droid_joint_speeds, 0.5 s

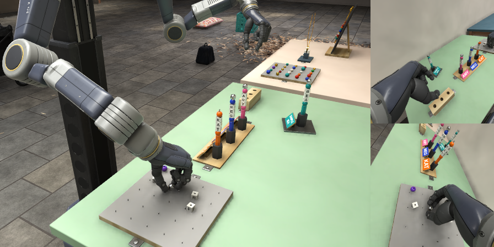R joints 58 39 -62 54 72 -70 -85, 494 -304 15, 0 0 -100, 44 90 0, 15, tips 15 31 124, 24 61 125, 6 62 125, -10 41 65, -21 40 59. L joints 68 24 -35 95 62 -92 -30, 451 301 205, 1 -41 -91, -93 33 -15, 18, tips 15 -23 124, 15 -71 126, 6 -43 74, -10 -40 66, -21 -39 59. Torso joints 704. Base. Camera 824 -792 487, -45 76 -47, 86 51 0

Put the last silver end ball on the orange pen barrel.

[0.00, 0.00, 0.00, -0.01, 0.00, 0.00, -0.01, 1.00, 0.000, 0.003, 0.000, 0.000, -0.011, 0.000, 0.000, -0.014, 0.000, 0.000, 0.000, 0.000, 0.000, 0.000, 0.000, 0.00, 0.00, 0.00, 0.00, 0.00, 0.00, 0.00, 0.81, 0.000, 0.000, 0.000, 0.000, 0.000, 0.000, 0.000, 0.000, 0.000, 0.000, 0.000, 0.000, 0.000, 0.000, 0.000, 0.000, 0.000, 0.000, 0.000]
